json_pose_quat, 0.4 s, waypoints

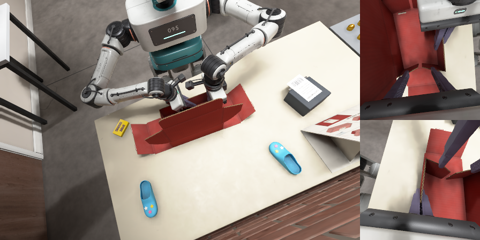R 398 -17 839, -1 46 -89, 100 4 0, 3. L 479 63 912, 1 0 -100, -100 -4 -1, 74. Base. Camera 846 -60 1673, -42 -4 -91, 27 95 -17
{"right": {"position": [0.398, -0.017, 0.839], "rotation": [0.169, -0.673, -0.701, -0.165], "gripper": 0.003}, "left": {"position": [0.479, 0.063, 0.912], "rotation": [0.003, -0.721, 0.693, -0.007], "gripper": 0.074}, "base": [0.000, 0.000, 0.000]}

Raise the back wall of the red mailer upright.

{"right": {"position": [0.399, -0.019, 0.887], "rotation": [0.169, -0.676, -0.699, -0.161], "gripper": 0.028}, "left": {"position": [0.478, 0.064, 0.898], "rotation": [0.001, -0.720, 0.694, 0.000], "gripper": 0.076}}
